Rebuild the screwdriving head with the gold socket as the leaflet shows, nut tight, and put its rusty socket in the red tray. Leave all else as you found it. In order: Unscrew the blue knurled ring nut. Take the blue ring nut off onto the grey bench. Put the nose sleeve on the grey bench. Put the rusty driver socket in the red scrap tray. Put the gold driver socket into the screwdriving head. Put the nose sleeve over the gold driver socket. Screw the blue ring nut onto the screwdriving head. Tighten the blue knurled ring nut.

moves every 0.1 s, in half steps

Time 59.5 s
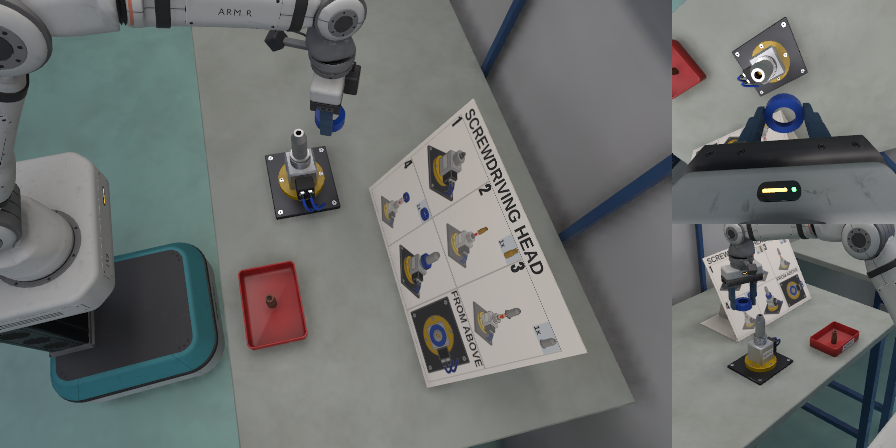C566 R503651368500600500511500599053e415575340

R430496472498460501500
R449512480500478500500
R472514488
R491506494
hold
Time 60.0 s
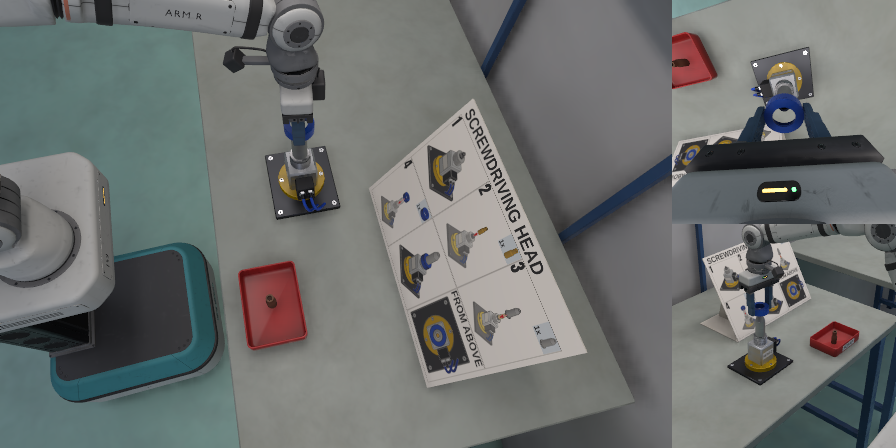C566 R492652364500600500491500600053e405569336

hold
R498524501
R498548501
R498566501
R498568501
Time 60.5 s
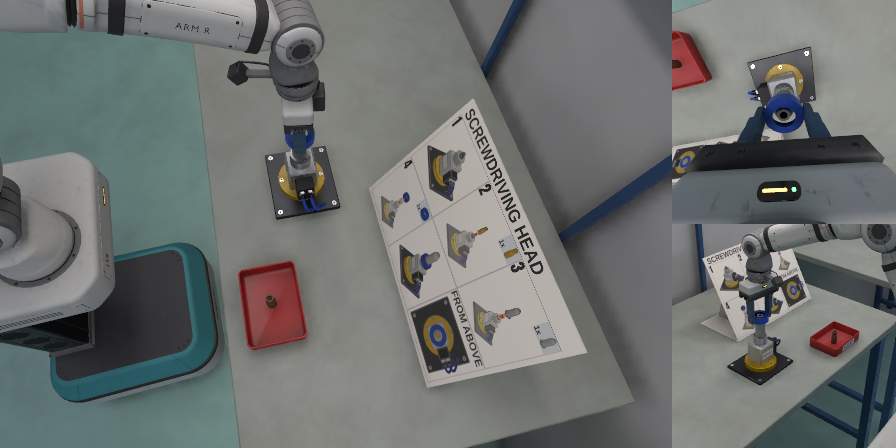C566 R492661364500600500491500600053e408570337

R498564501
R500556500
R500538500
R500522500
R500510500
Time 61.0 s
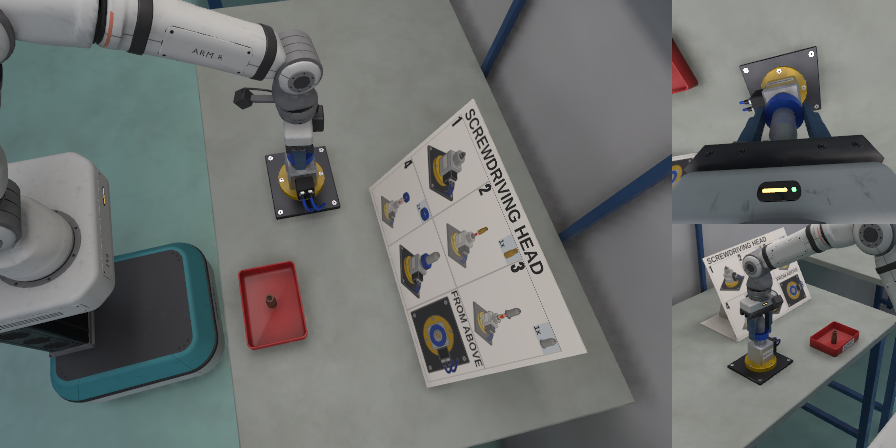C566 R492673364500600500492500600053e412573338

hold
hold
R501500502502548499500
R501500502500598497500
R501500502499624498500
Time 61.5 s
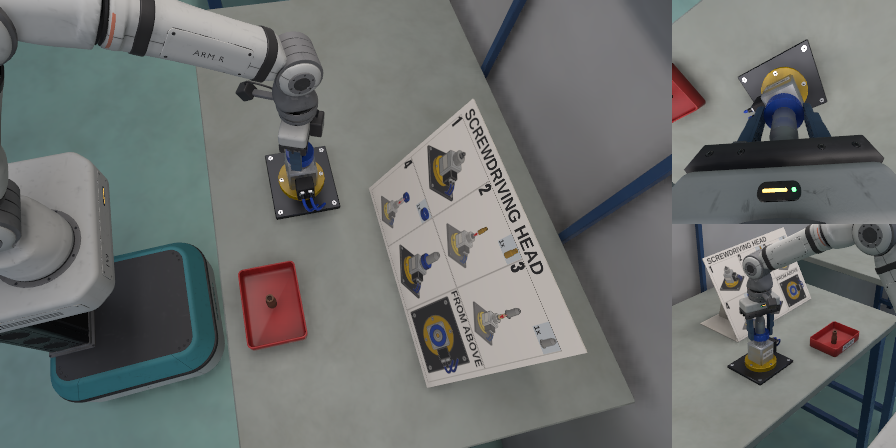C566 R491674364500600500514500599053e412573338

R501500502499624498500
R501500502499624498500
R501500502499624498500
R500500500499626498500
R500500500499624498500
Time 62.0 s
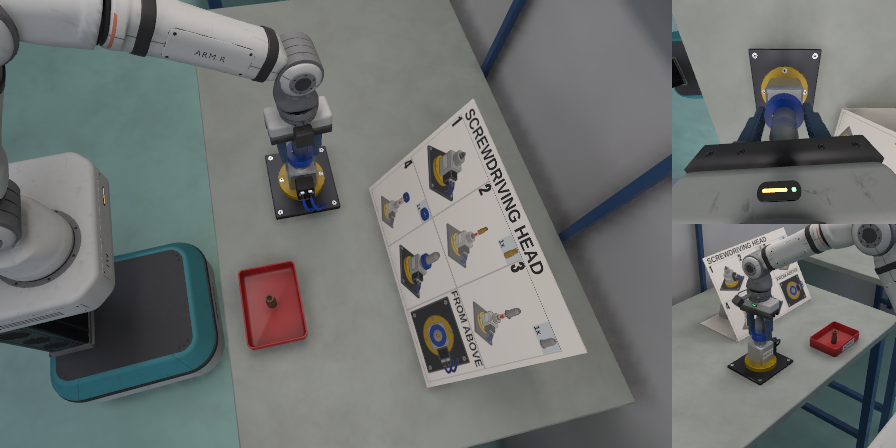C566 R492674364499600500595501531053e412573338

R500500500499624498500
R498500501499624498500
R498500501498624497500
R498500501498624497500
R498500501498626497500
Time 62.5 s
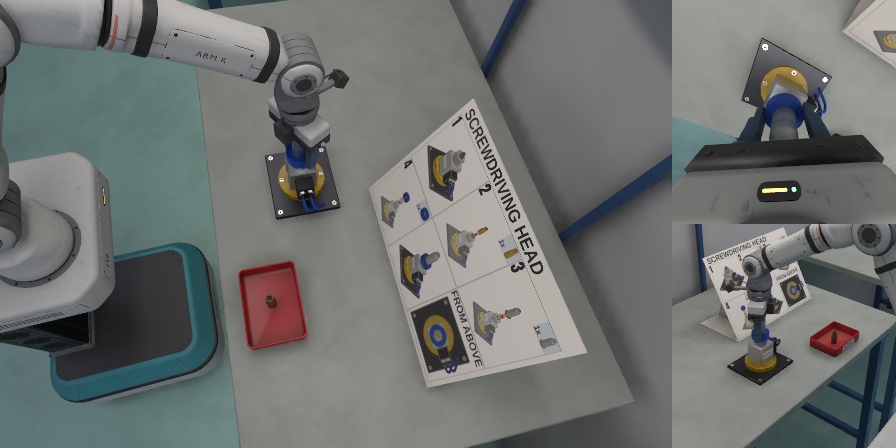C566 R492674364499600500569501428053e412573338

R498500501498626497500
R497500502498624497500
R497500502497624500500
R497500502497624500500
R497500502498624501500
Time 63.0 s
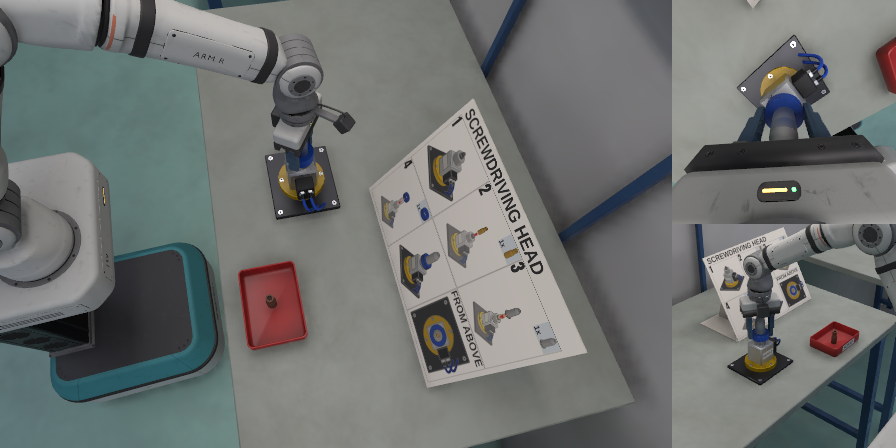C566 R492674364501600500454501411053e412573338

R497500502498624501500
R498500504500624500500
R498500504500624500500
R498500504500624500500
R498500504499624498500
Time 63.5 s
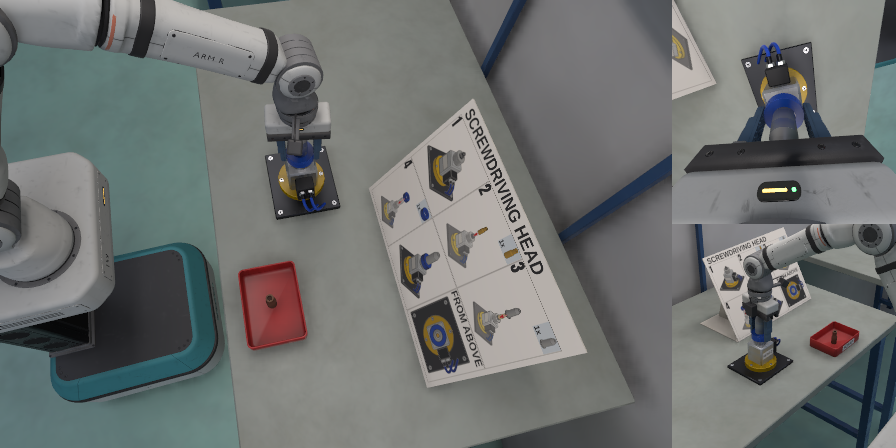C566 R492674363500600500400500491053e412573338

R498500504499626498500
R499500506499626498500
R501500504499616498510
R501500504499574498500
hold
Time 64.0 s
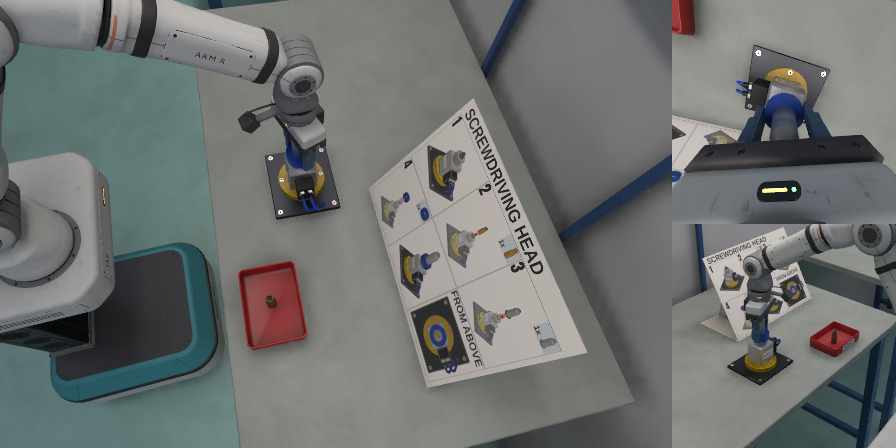C566 R491674364499600500444499583053e412573338

R500500503499504498500
R499500498500492500500
R499500498500450500500
R500500500500404500500
R500498500500380500500
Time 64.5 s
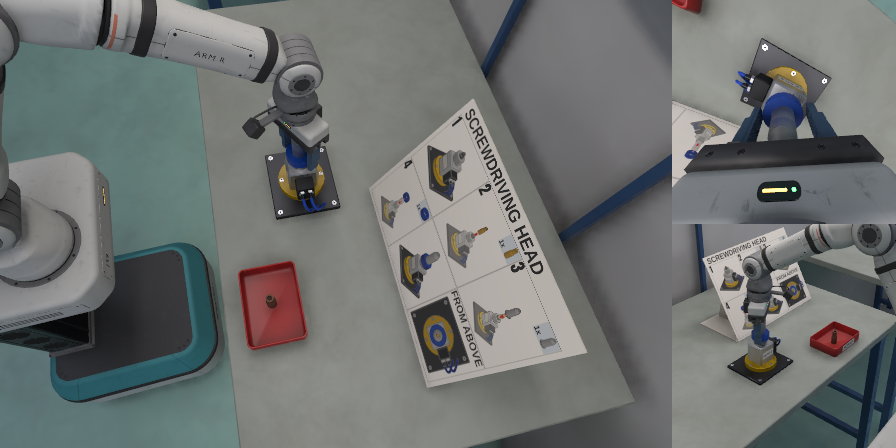C566 R492674364500600500423500563063e412573338

R500498500501376502500
R500500500501376502500
R500500500501376502500
R499500498501376502500
R499498498501376502500
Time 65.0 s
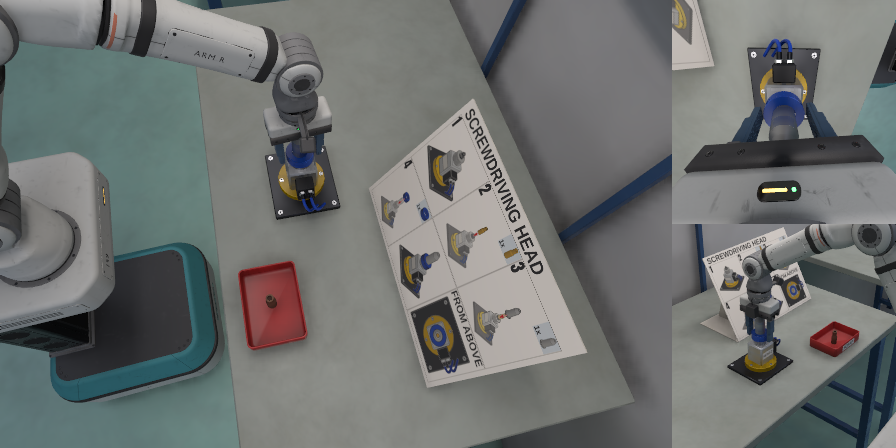C566 R492674364500600500409500458063e412573338

R500500500500376500500
R500500500500376500500
R500500500501376502500
R500498500501376502500
R500500500500374500500
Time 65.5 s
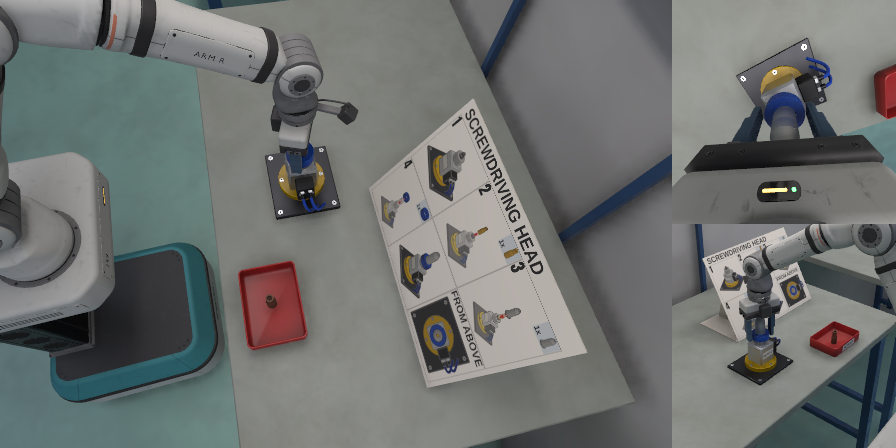C566 R492674364500600500487500401063e412573338

R500500500500374500500
R500500500500376503500
R500500500500376503500
R500500500500376500500
R499498498500376500500
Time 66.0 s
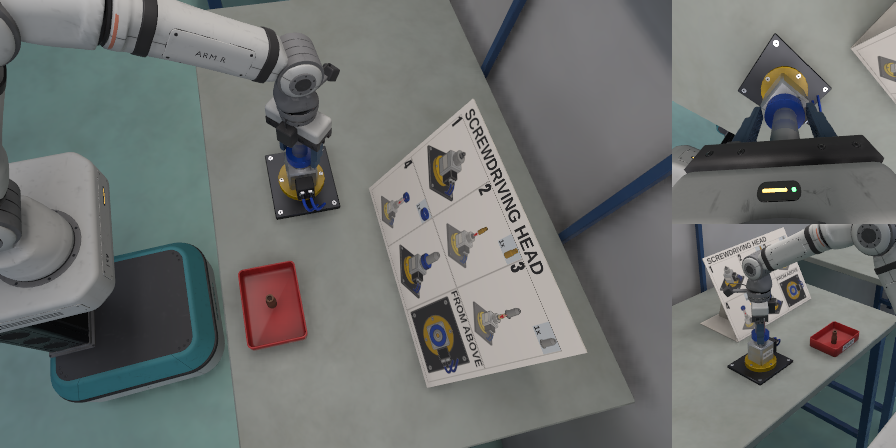C566 R492674364500600500589500455063e412573338

R499498498501376502500
R500500500501376502500
R500500500501376502500
R498500501500374500500
R500500500500374500500
